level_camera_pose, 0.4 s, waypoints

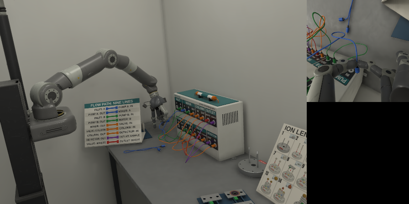R 9 577 1725, 25 89 -38, -36 46 81, 0, tips 0 -14 158, 30 112 167, 0 8 160, -30 112 166. Base. Camera 689, -3 25 97, 99 11 0
R502644681525589462464546581000t500500500i500500500m500500500r500500500 B500500500

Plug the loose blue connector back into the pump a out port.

R511648673527586456462551577000t500503498i500499501m500494497
